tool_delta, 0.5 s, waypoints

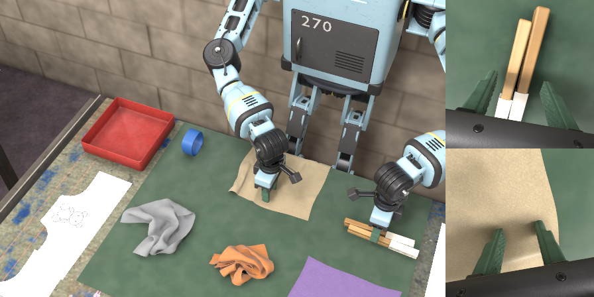R 92 1291 951, 1 100 0, -46 0 -89, 40. L 372 1259 802, 1 100 1, 44 -1 90, 58. Base. Camera 2158, -3 75 66, 100 3 0

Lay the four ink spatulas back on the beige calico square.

R499516503501500500501 L499499519500500500500 B500500500
